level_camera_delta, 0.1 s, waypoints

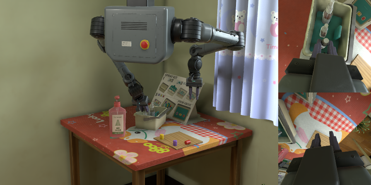R 336 602 2294, 0 100 0, 98 0 -22, 29. L 36 690 2334, 28 74 61, 93 -6 -36, 22. Base. Camera 815, 0 24 97, 100 0 0

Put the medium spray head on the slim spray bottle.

R499501501500500500500 L497513501497500493478 B500501500
